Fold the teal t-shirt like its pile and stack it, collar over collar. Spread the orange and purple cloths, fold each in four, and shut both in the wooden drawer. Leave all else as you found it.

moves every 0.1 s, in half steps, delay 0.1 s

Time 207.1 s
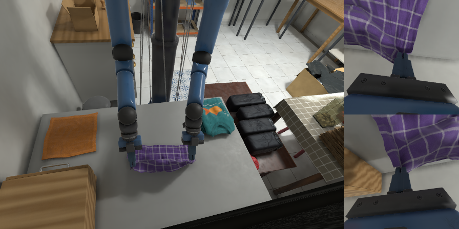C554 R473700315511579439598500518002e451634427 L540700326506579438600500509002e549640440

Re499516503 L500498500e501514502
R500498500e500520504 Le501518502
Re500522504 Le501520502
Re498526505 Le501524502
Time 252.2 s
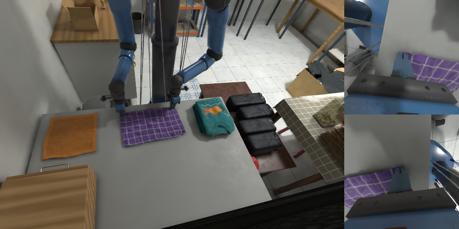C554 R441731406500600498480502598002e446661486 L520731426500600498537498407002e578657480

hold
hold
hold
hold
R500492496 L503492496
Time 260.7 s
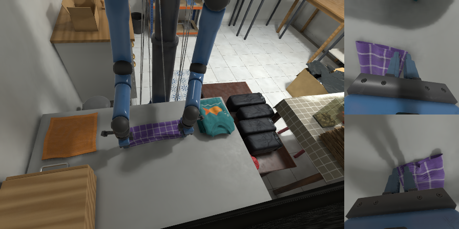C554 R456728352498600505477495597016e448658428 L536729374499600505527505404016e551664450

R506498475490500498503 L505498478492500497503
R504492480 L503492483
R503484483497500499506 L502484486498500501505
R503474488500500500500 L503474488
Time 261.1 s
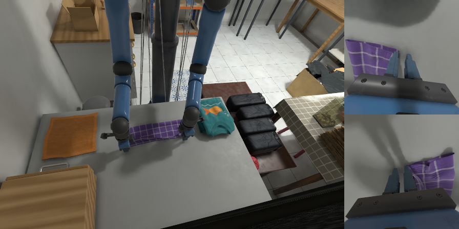C554 R457727347499600500477500597016e448657426 L537728370500600500527500404021e551664448

R502466490 L504466489500500500503
R503458492 L503458492
R502456495 L502456495
R501472497 L501472497
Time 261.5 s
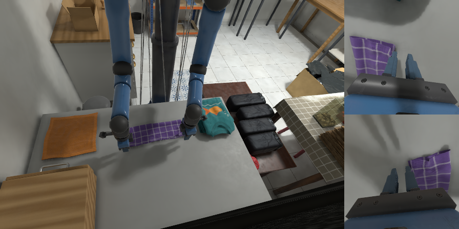C554 R458720345499600500477500597022e449656424 L538720367500600500527500404024e550664446

R500490500500500500503 L500490500
hold
hold
hold
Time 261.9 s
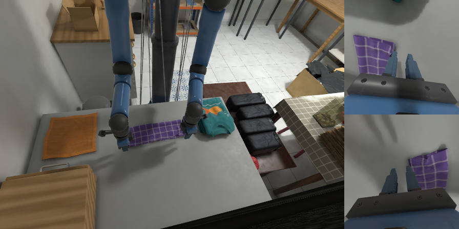C554 R458717345499600500477500597025e449656424 L538717367500600500527500404024e550664446

hold
R493492510497514499500 L490490498500510500500
R487484519496528497500 L478478495500522500500
R487484524496532495503 L471474496500528500500
R487484524496532495504 L470476496500528500503
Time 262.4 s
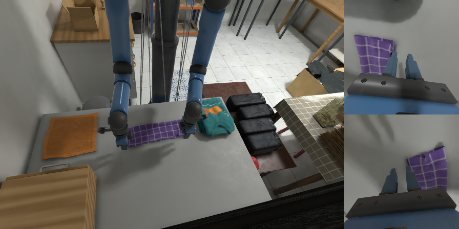C554 R456715347500600498487502599025e448657427 L536715366500600500519500402024e550664445

R487484524496532497500 L468480493500526500500
R489486523495530498500 L464482493500526500500
R490488522495530498500 L461486492500528500500
R490488522496532497503 L459488493500528500500
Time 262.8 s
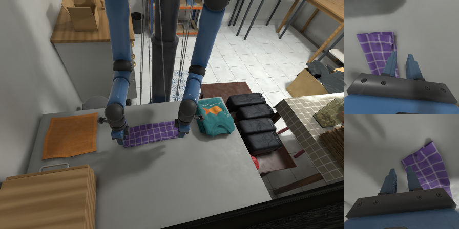C554 R453712352502600494511506599029e446660435 L529710365500600500498500400027e548663442

R490488522496532497500 L455490493500528500500
R490490522496532497500 L449494491500530500500
R492494521496530497500 L442496489500530500503
R494494520496530495500 L435496488500530500500
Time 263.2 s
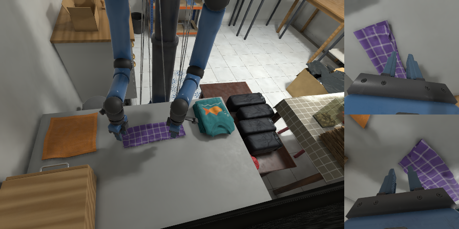C554 R451710357502600491535508593032e446662441 L518708363500600500476500403027e545662437

R493496523496532495500 L430494486500530500500
R494496525497532493503 L428494487500530500504
R497496526496532491500 L426496488500530500500
R498496525497532493504 L425496486500530500500
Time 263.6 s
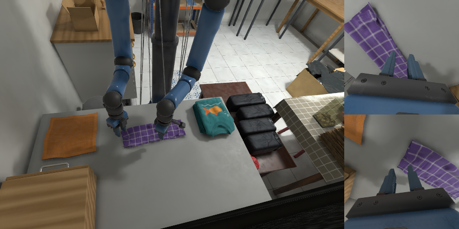C554 R450709362504599487557509582032e445663448 L503707360501600500454501411031e539660431

R497496526497532493500 L425496486500530500500
R497498526496532491500 L431496488500528500500
R498498525496532491500 L435498488500530500500
R499498522497532493500 L439498491501530502500
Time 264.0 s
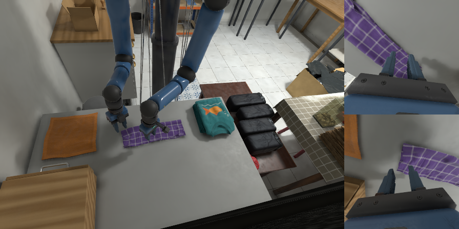C554 R449708367506598482576507565036e444664457 L487707357502600500435501424031e530655424

R498498519497532493500 L443498491501526502500
R499498516496532491503 L449498491500524500500
R501498513496532491500 L452498492500524500500
R501498506497530493500 L452498492500524500500
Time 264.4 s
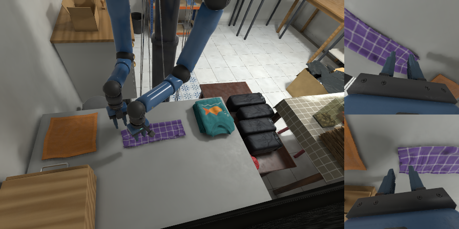C554 R449707372507597478590503544036e444665464 L474707355502600501420502440031e522650418

R500500504498518496500 L455500493500522500500
L457500493501522502500
L458500495501524502500
R500498500500500500500 L459500493500524500500
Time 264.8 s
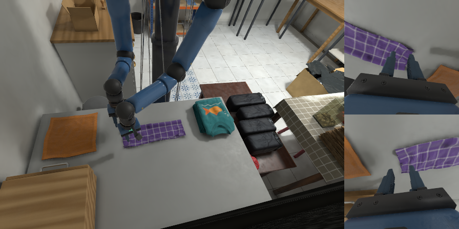C554 R449707373507597475595501530039e444664466 L464707353502600501411502455031e515645414

L462500494500522500500
R500500500 L467500496498522501500
L479500499498514501500
hold
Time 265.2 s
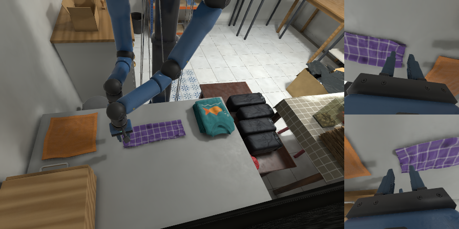C554 R449707373507597475595501530039e444664466 L456707352502600500404502471031e509638410

hold
L502500499
hold
hold
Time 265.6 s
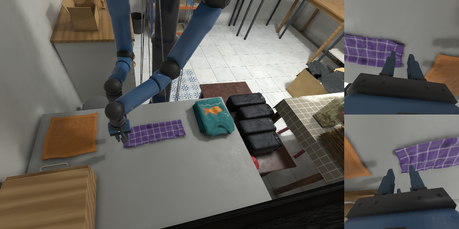C554 R449707373507597475595501530039e444664466 L455707352502600500404502473031e508638410

R500510500e500510500 L500510500e500510500
R500526500e500526500 L500526500e500526500
R500538500e500538500 L500538500e500538500
R500542500e500542500 L500542500e499540498
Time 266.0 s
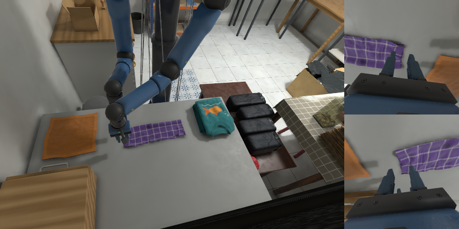C554 R449710373507597475595501530039e444667466 L455710352502600500404502473031e508640410

R500540500e500540500 L500538500e500540500
R500526500e499532498 L500526500e500532500
hold
hold
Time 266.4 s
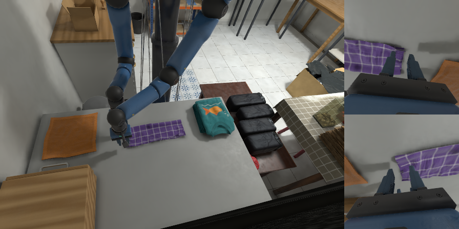C554 R449719373507597475595501530039e444675466 L455718352502600500404502473031e508649410

hold
hold
hold
R499514503 L502516504
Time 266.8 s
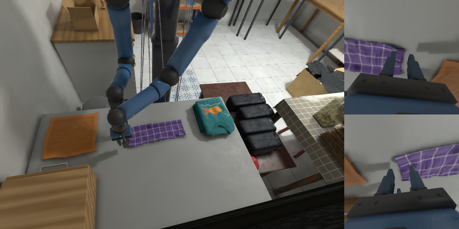C554 R449718373507597475595501530039e444676466 L455718352502600500404502473031e508649410

R497528504501500497497 L503530507502500499500
R497530504501498497500 L503534507
R497526504 L503528505501498497500
R497524504 L503526505
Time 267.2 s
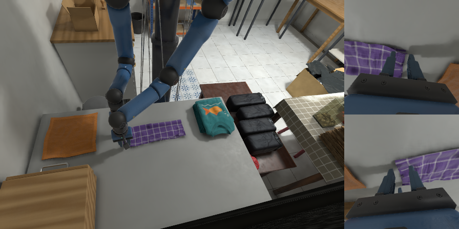C554 R448724373508597476595499531036e444676467 L456724353502600501404503473031e508648409

R498522501499498498500 L502522504
R501518502 L501520502
R501516502 L500516500
R500514500 L500514500
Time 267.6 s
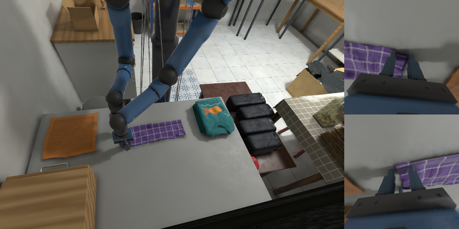C554 R448728374510596475595499532036e445676468 L456729354503600501404504472031e506647408

R500512500 L500512500
hold
hold
hold
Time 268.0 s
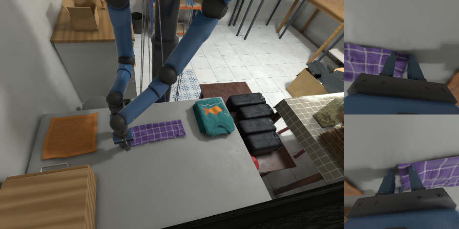C554 R448730374510596475595499532036e445675468 L456731353503600501404503472031e506645408

R500506500502500499496 L500504500502500499497
hold
L501504502500500500500
hold
R498506501
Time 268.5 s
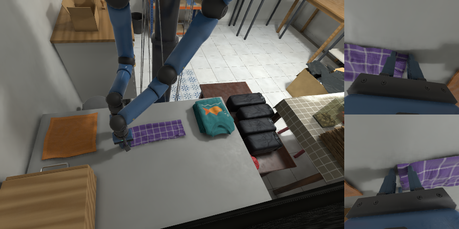C554 R448730373510596476595498532032e445676467 L456731353503600501404503472028e505645407

hold
R498506501501500502496 L503506501502500499496
R501506502
R503506501501500502495 L505504502500500500497
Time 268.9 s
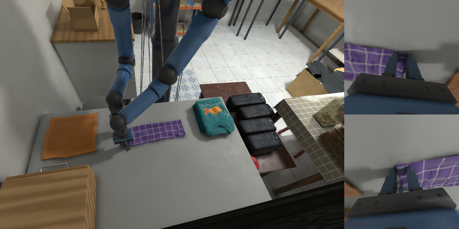C554 R448730374510596476595498532028e445676467 L456731354503600501404503472025e505645407

R504506503
R504506503500500500496 L505506502501500497496
R505506502 L507506501
R505506502501500502496 L507504501500500500496
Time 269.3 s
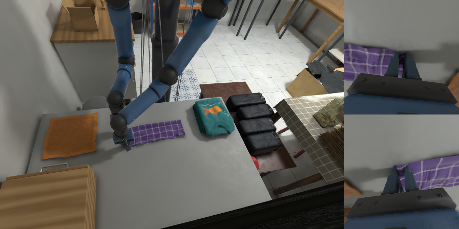C554 R449730374510596476595498532019e444675468 L456731354503600501404503472018e506646408

L508504503
R504506503500500500496 L508506503500500500495
R506506504
R506506504500500500497 L507504501502500499496
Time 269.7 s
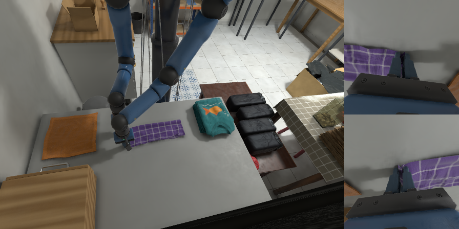C554 R450730374510596475595499532012e444675468 L457731354503600501404503472011e507648409

R507506506 L511504504
R507506506503500501497 L510506502
L507504501
L505504502499500498497
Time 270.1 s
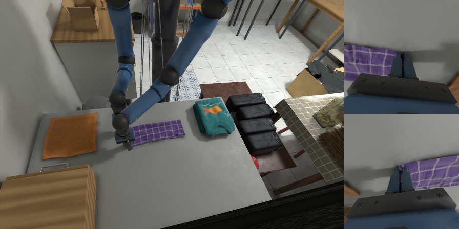C554 R451730374510596475595499532009e444675469 L458731354503600501404503472009e509649410

R501506502
hold
hold
R504496503 L504494500502498499497
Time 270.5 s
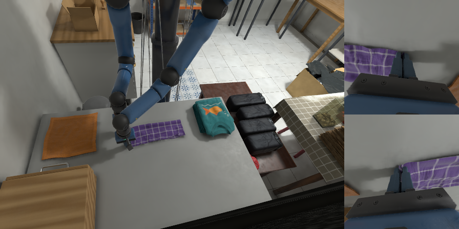C554 R451730374509596475595499532009e444675469 L458731355503600501404503472007e509650410

R508484503 L509482500
R512472503 L514472502500498500500
R518466505 L518466505
R524458509500502500500 L523458507500496504497
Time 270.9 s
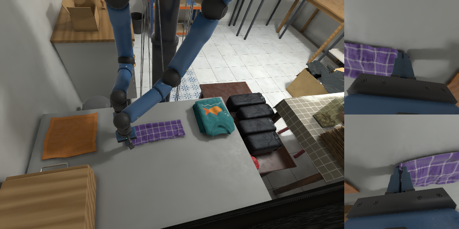C554 R454726375509597476595499532008e444676469 L461726355503600501404504471002e511652412

R531454510 L529454511500494509500
R541454512499502498500 L539454513500494509500
R548456513499502498500 L545454512502496508504
R553460515502502499500 L551460514502496510500
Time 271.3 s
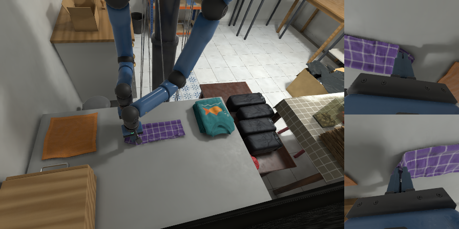C554 R461716378510596475595498530008e443675469 L468716357497600501405498467002e519660417

R558464515501502497500 L556464516501494511500
R561468518501502497500 L560468516499494512500
R566472518501502497500 L564472519499494512500
R568478519501504497500 L566480518501494511500
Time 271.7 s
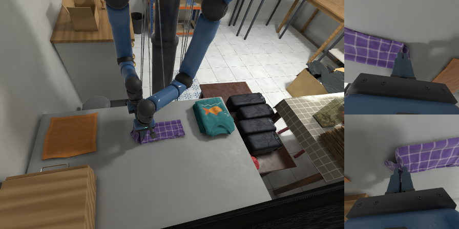C554 R474708381510596476596497529008e443675468 L480708360489599500407489464002e529666424

R568488519 L566488518501494513500
R568500519503502496500 L566500518501494511500
R568510519503502496500 L567510520501496511500
R567520520503502496500 L567522520501498511500
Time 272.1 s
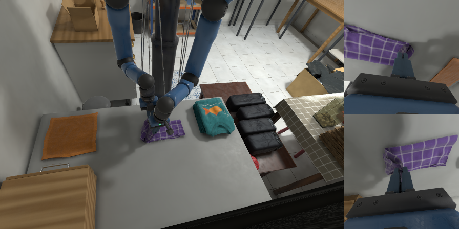C554 R489706385511597477596495526008e443676464 L495707365480598500410481460002e539671432

R567528520502502495500 L566528518501498511500
R564530519502502495500 L561530518498496510500
R559530517503502496500 L558532515498496510500
R553528515503502496500 L553530515500498509500
